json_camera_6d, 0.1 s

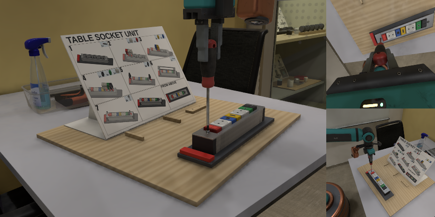R 96 -113 653, 3 95 30, 72 -23 66, 31. Camera 335, -3 -95 -30
{"arm": {"position": [0.096, -0.113, 0.653], "rotation": [-0.698, -0.200, 0.688, 0.716, -0.230, 0.659], "gripper": 0.031}}

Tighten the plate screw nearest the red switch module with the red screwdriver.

{"arm": {"position": [0.096, -0.111, 0.653], "rotation": [-0.693, -0.200, 0.692, 0.720, -0.230, 0.654], "gripper": 0.000}}
